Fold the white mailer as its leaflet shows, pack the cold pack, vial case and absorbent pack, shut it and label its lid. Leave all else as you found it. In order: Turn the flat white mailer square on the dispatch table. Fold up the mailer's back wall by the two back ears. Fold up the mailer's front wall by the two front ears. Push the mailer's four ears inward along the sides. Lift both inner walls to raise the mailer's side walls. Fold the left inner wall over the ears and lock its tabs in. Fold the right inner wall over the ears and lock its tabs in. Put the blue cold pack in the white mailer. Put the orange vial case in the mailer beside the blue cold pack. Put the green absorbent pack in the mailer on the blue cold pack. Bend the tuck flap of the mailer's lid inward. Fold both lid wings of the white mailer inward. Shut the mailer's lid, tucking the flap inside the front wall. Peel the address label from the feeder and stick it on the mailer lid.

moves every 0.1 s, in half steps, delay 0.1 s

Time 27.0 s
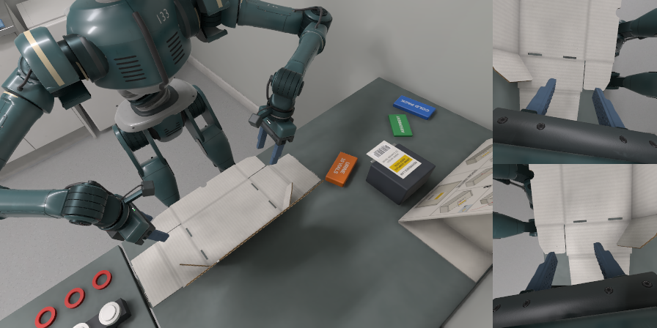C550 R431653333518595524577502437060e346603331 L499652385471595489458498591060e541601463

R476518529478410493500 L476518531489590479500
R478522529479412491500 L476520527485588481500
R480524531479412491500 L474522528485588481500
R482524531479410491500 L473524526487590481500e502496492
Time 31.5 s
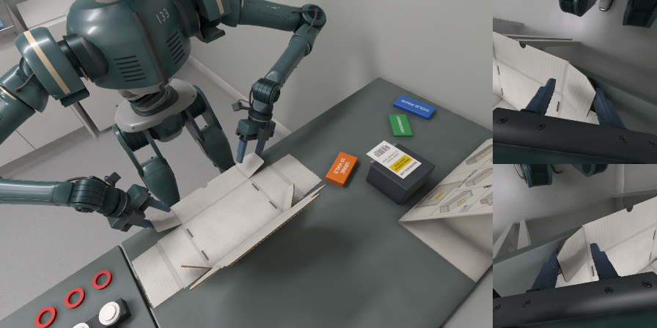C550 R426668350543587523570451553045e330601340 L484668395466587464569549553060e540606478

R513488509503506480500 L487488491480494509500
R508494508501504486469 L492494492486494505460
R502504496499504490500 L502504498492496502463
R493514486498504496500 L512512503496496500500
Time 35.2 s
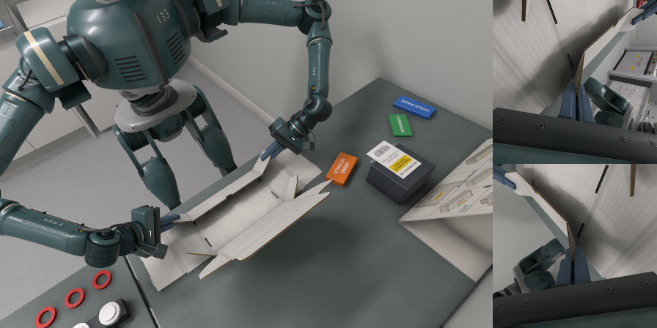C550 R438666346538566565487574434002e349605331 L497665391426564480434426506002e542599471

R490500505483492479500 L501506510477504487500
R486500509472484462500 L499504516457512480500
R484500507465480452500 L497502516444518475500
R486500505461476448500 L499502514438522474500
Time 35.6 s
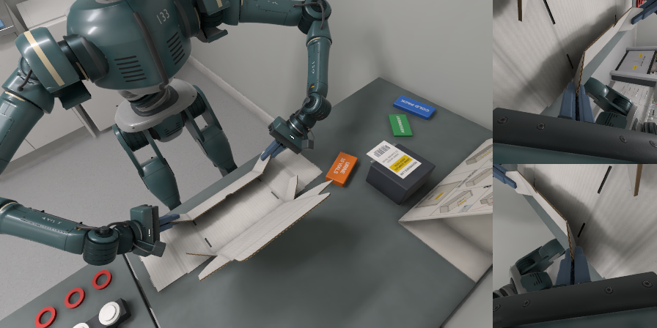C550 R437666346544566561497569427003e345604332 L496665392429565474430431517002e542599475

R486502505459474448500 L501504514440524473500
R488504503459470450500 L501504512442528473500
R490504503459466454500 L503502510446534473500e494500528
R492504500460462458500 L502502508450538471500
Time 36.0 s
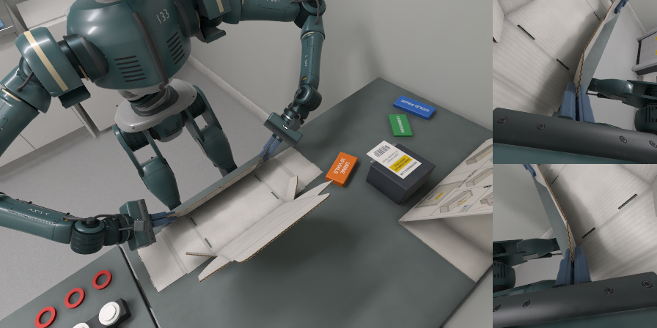C550 R435666348558562552534539415002e335603337 L495666394434562457427461555002e540601486

R496504498460458460500 L502502504452542469500
R500504496462452468500 L502500502460548470500
R504502496467448476500e527510486 L502500496468556472500
R508500496471440484500 L504500492478562473500
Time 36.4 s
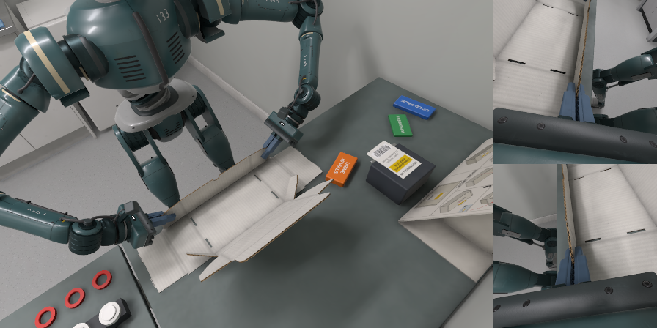C550 R434666348560560554566502425002e335605338 L495666395432559456444498583002e539602487

R512498495471436490500 L501498488484564473500
R514498495474434494500 L501498486486564473500
R514496497474436496500 L499496484489564475500
R516496499476434501500 L497496482495564474500
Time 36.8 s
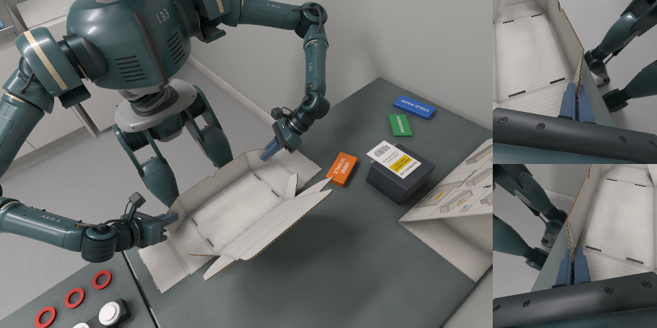C550 R436665348538567564591482464002e346608333 L495665393428566480490518598002e541605475

R518496503478432507500 L493496482501566476500e498486400
R520496505481432511500 L491498482503566476500
R522496507481434513500e605488482 L489498483505566476500
R521496509481436513500 L487500485507566476500
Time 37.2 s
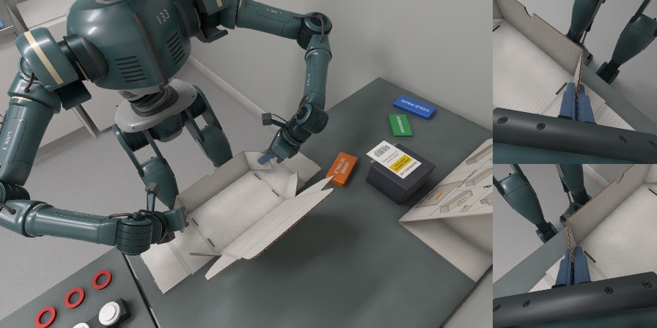C550 R440664348503579561598484515002e365609328 L494663389439578513540516590003e540603454

R519496509483440515500 L485502485507562478500
R512498507489458511500 L487504491503544484500
L494504498
R492502500506520494500 L503506510490482505500
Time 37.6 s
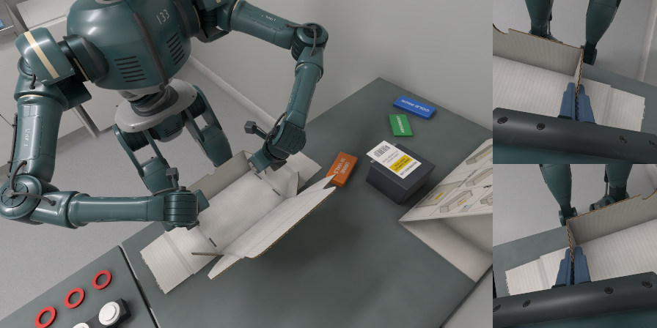C550 R444664349472585545583497555002e385606327 L492662385462584540575502566003e533600434

R484502495513546485500 L511506515485454515500
R483502491513552485500 L513506517483448517500
R485502491511540487514 L509506514487458513514
R492500494506522494500 L504506506492478508500
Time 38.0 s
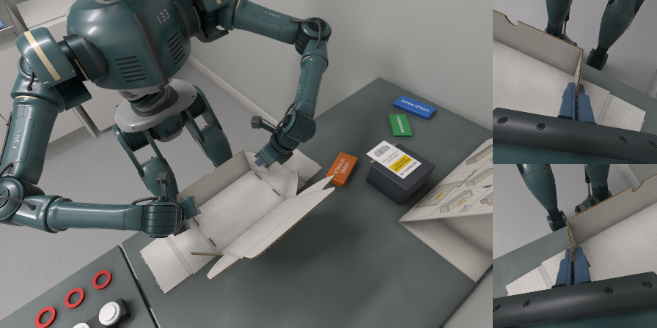C550 R442664349493583555594487532002e372608327 L494663388449583522556512582003e538601447

L500502502
hold
hold
hold
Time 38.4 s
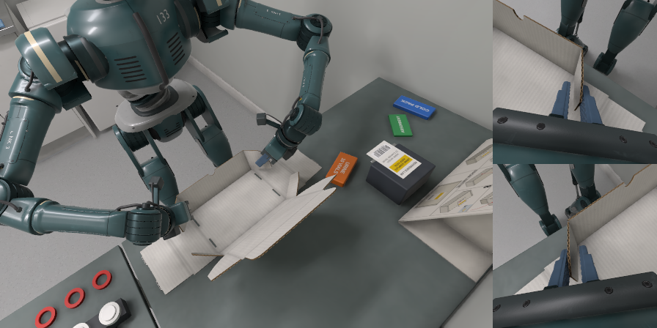C550 R441664348501582557596484522017e367608327 L494663388444581515547517587017e540602453

hold
R495478482502504498518 L518478499498494500517
R492454464504510496540 L538452500498490502540
R487434449504516496540 L554434501498484504540
R485434443502524500540 L560434501498476504540
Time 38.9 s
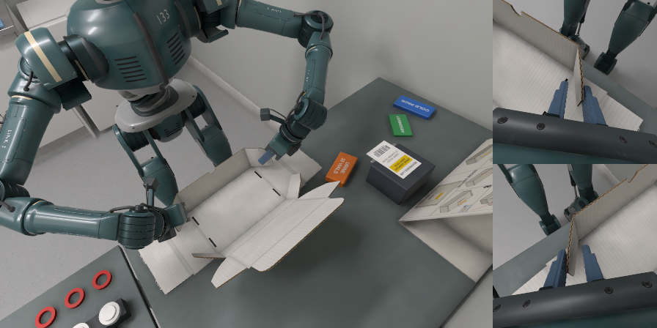C550 R440659344504581558597482519030e365606327 L498658388443581512544518588028e541600455

R485454449498544506540 L554454501506458498540e511470545
R486478459495560514540 L542480502512440491540e509472550
R486494465493568518540 L536494502515430489540e507476550
R490504467493570518540 L536504502515428489540
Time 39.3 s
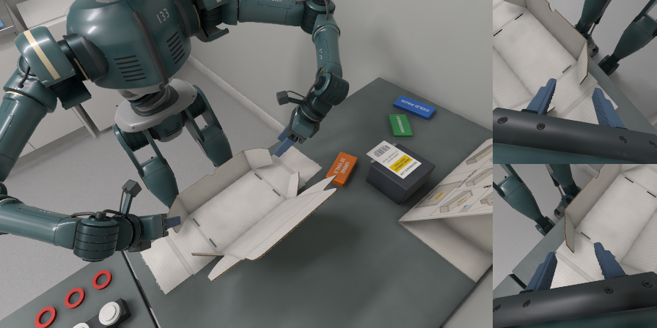C550 R437649333517582554598486489066e356600327 L509649388443582497516514598064e543594465

R492524470493570516536 L530522500516430491537
R495548476493570518500 L524546499516432491500
R505574488493568518500 L510572493515432489500
R518588501495562514500e500514504 L491586484512438491500
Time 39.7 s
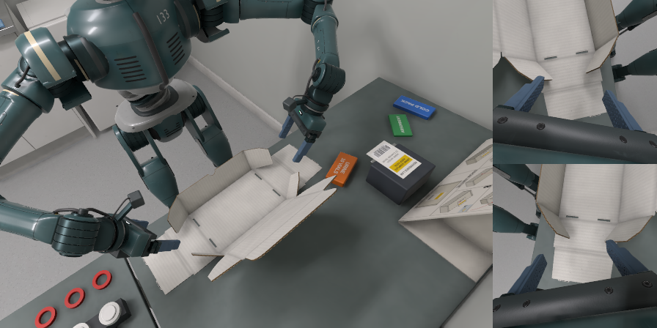C550 R435654327530588537581497442102e347599330 L516653388456588481465503594100e543592473

R540568526502538502500 L464566468502462502500
R559534543509514489500 L443534453493486512500
R567514552511502485500 L433514446487498517500
R571506554513500483500 L429506446487502517500
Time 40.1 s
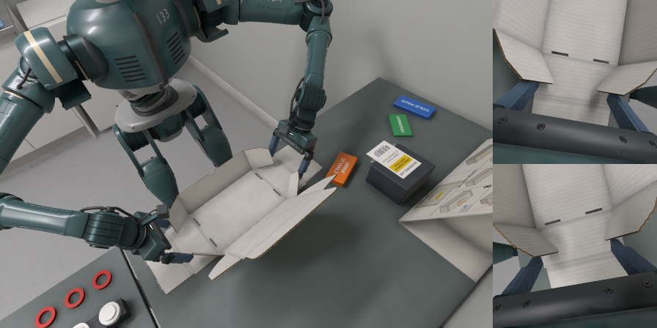C550 R443667332537588528561500420110e350603330 L509667382463588471439500579110e543597469

R573504556513500483500 L427502446487502517500
R571502556513500483500 L429498446487500517500e489522457
R565500550509500485500 L435496450489500515500
R548500537505500490500 L452500463493500510500
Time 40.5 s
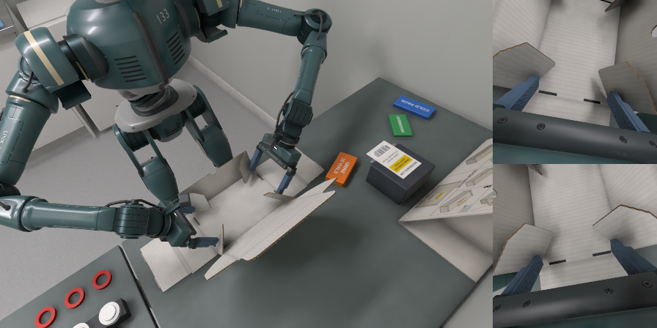C550 R457668343547580536560501420110e358609330 L494668371452580464439500580110e541603461

R504502504500498498500 L496502496498500502500
R458502468494500508500 L542502532506500492500
R424500440487500519500 L577502558515500479500
R408498429482502527460 L592500571521496475460
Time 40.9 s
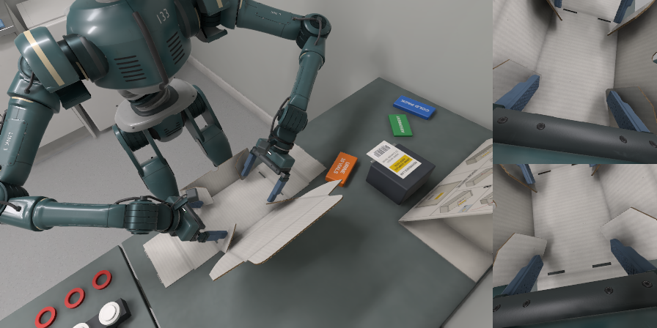C550 R459669344548580537561500420110e359610330 L493668369451579463440500580110e540604459

R406486425486518529460 L596488573525480481460
R410474431494538526460 L590476569525462489460
R425470442502558526460 L575470558526444497463
R441476453507570526500 L561476545526430500500e502470540
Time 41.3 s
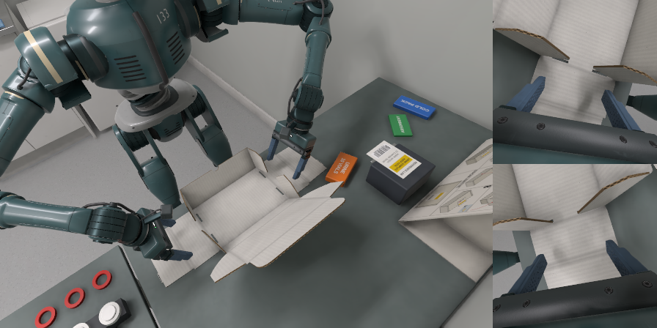C550 R440666329535591523549503413092e348602330 L512665384468590472429496570088e543596472

R462486466509578525500 L542486530526424502500e501478518
R477494479507580526500 L527494518528420502500e502486500
R481498485508582528500 L519500513528418502500e503490488
R483500487509582525500 L517500513528418502500e503492482
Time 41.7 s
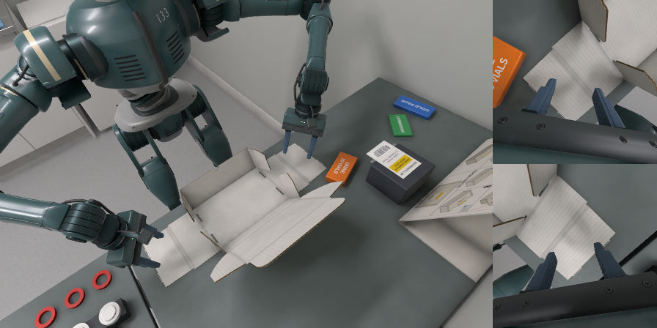C550 R430662322527596511494513401061e343597331 L522662392482595477403486520060e543591477

R481500489509582525500 L515500513526418502500
R481500489507578526500 L515500513526422502500
R486500493507564522500 L511500511522436503500
R490500495505548516500 L509498510516452503500
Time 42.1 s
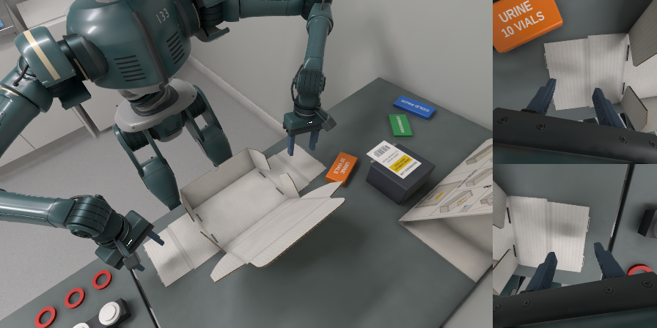C550 R426662319513599505437512423061e346597330 L526662395491599489409488460060e544590473

R494500498502526508500 L504500506508474502500
hold
R500500500
R500500500500500500500 L500500500500500500500
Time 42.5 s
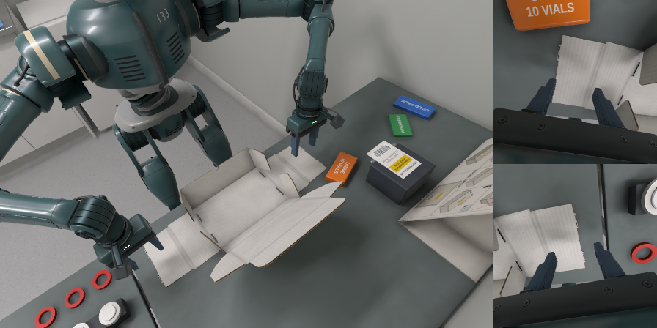C550 R425662318507600505421509439061e348598329 L527662396493600494421491440060e544590471

hold
R502504500 L500504500
R508526508e510506497 L506528506
R513550513e516514497 L513552509
R513552513500502500500 L513554509
R511542509 L508542506
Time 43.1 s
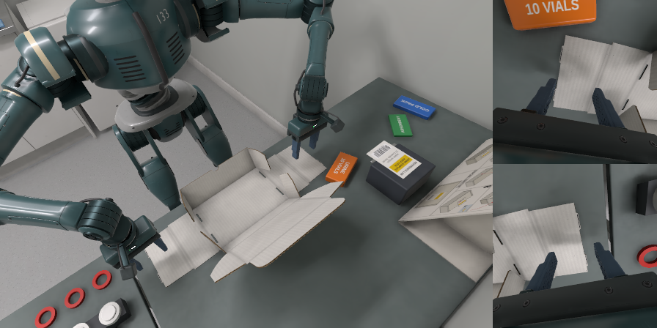C550 R426667320507600505421509439061e350599329 L528667397492600494421491440060e544592472

R504532506 L504532502
R502524502 L502524500
R500512500 L500512500
hold
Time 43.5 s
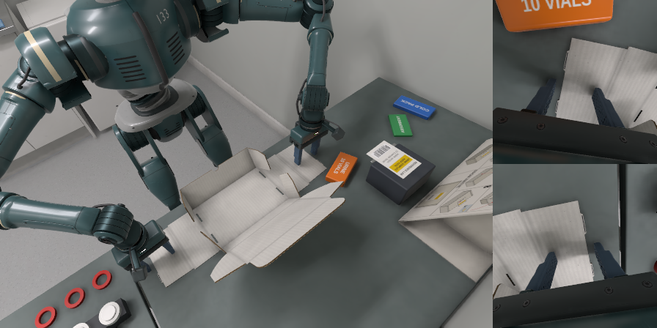C550 R428674321507600505420509440061e352602329 L529674397493600494421491440060e543595471

L498510500
hold
hold
R506504504 L492506496
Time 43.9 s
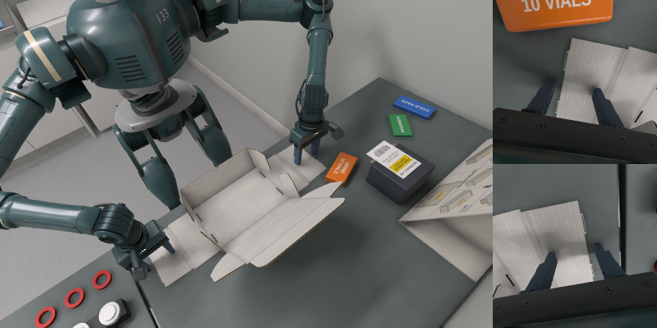C550 R428674321507600505420508440061e352602329 L529674397494600495421492440060e543595471

R515502509 L485502491
R519502513 L479502487
R517502513 L481502487e501494486
R513502509 L487502491e501494490
